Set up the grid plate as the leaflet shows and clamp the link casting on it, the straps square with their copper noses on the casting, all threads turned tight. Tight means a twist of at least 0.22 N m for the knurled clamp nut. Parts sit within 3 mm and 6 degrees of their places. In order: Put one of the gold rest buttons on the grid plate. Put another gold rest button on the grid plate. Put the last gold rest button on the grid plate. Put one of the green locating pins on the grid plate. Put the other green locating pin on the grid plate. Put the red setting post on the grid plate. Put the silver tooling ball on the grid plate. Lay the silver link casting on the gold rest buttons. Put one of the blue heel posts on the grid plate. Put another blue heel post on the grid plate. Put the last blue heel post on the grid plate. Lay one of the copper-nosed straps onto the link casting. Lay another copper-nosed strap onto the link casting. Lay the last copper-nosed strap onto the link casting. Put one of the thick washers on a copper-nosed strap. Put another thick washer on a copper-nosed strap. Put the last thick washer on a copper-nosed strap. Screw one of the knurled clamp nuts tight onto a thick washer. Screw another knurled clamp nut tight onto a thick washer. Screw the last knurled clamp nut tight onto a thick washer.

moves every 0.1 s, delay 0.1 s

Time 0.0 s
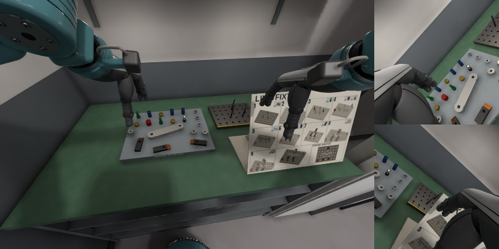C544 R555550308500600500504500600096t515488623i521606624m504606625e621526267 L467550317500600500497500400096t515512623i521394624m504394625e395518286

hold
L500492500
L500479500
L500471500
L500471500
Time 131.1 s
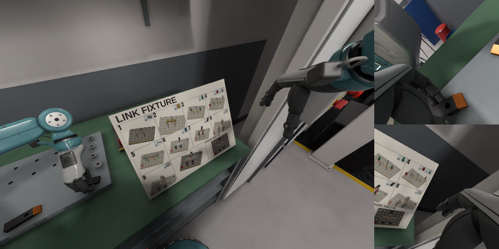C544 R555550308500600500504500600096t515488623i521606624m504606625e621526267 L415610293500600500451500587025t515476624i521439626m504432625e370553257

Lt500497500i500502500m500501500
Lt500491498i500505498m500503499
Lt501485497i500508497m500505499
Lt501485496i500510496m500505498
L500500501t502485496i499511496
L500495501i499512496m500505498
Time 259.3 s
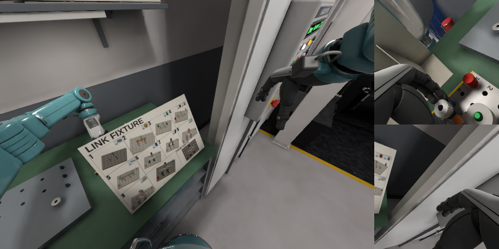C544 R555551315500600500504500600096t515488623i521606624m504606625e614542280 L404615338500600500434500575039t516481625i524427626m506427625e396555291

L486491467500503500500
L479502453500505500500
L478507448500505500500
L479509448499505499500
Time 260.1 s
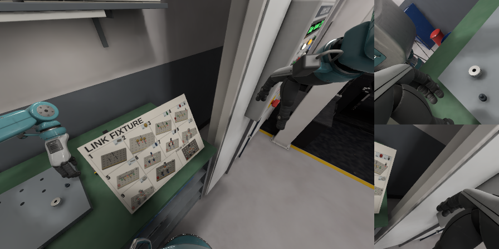C544 R555550315500600500504500600096t515488623i521606624m504606625e614542280 L390615305500600501443499582038t516480625i524427626m506427625e371552261

L479511451500505499500
L484513461500504500500
L490518477
L495516490499501500500
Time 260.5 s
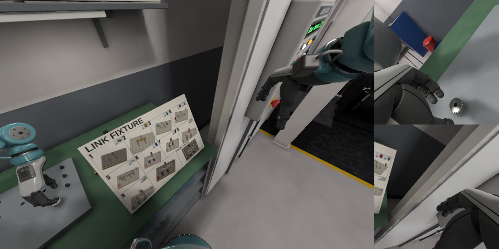C544 R555550315500600500504500600096t515488623i521606624m504606625e614542280 L382621286500600501449499586038t516480625i524427626m506427625e366546245

hold
hold
hold
hold
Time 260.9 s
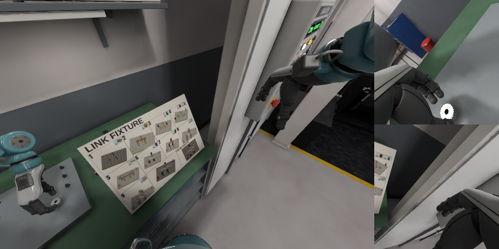C544 R555550315500600500504500600096t515488623i521606624m504606625e614542280 L380625283500600500450500587038t516480625i524427626m506427625e365547244

hold
L501500501
hold
hold
L500501500t499499500i500501500
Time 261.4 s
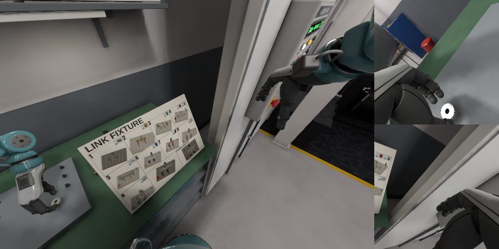C544 R555550315500600500504500600096t515488623i521606624m504606625e614542280 L381625283500600500450500587038t516480625i524427626m506427625e365547244

L500506500
L499511500
L500513500
L500512500
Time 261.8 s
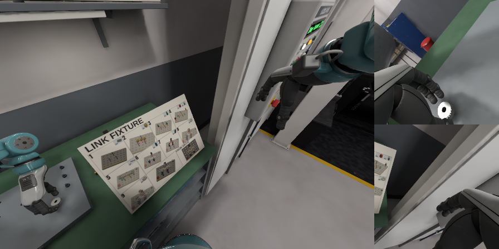C544 R555550315500600500504500600096t515488623i521606624m504606625e614542280 L381628283500600500450500587037t515479625i524428626m506427625e366548246

L500507499
hold
hold
hold
Lt500494500i500506500m500505500
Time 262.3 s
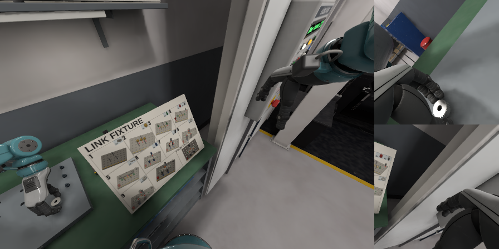C544 R555550315500600500504500600096t515488623i521606624m504606625e614542280 L380630283500600500450500587037t515479625i524428626m506427625e366549246

hold
Lt500494500i500507500m500505500
Lt500495500i500507500m500505500
Lt500495500i500507500m500505500
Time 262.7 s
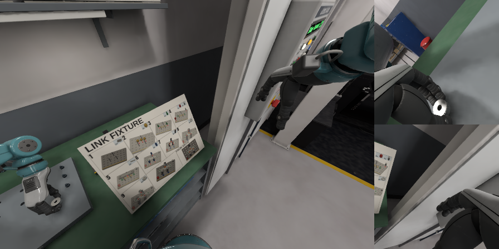C544 R555550315500600500504500600096t515488623i521606624m504606625e614542280 L380630283500600500450500587025t515473625i524435626m506432625e366549246

Lt500500499i500502500m500505500
Lt501497499i499504499m500501499
Lt501492498i499505498m500502499
Lt501487497i499506498m500503498
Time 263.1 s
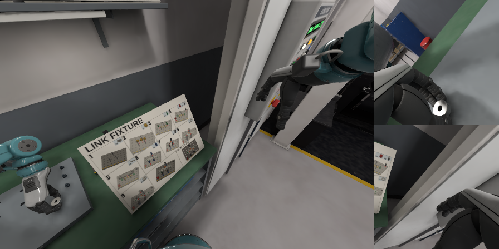C544 R555550315500600500504500600096t515488623i521606624m504606625e614542280 L380630283500600500450500587022t515474625i524437626m506435625e366549246

hold
L500497500i499506498
L500491500
L501486503500497500500
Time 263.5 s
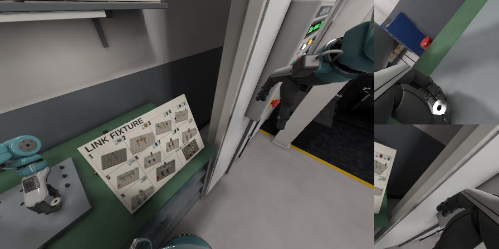C544 R555550315500600500504500600096t515488623i521606624m504606625e614542280 L381628283500600500450500587021t514472624i525437626m506435625e366548245

L502487508500491500500
L503490513500486500500t503489497i498507498m500504498
L503492516500483500500t503488497
L504493517500482500500
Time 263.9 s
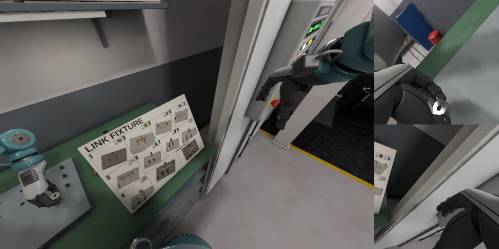C544 R555550315500600500504500600096t515488623i521606624m504606625e614542280 L381624287500600500438500579021t514472624i524437626m506435625e366548245

L504494517500481499500
L504494517500481500500
L503495517500481500500
L504495517500481500500
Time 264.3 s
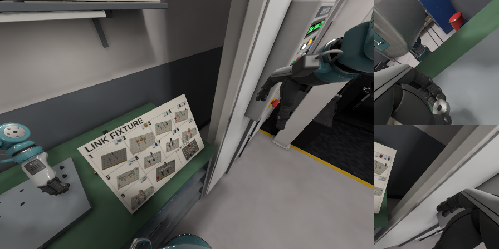C544 R555550315500600500504500600096t515488623i521606624m504606625e614542280 L383622294500600500419500558021t515472624i524437626m506436625e366548247

L504495518501481500500
L504495518501481500500
L504496517500481500500
L504496517500481500500
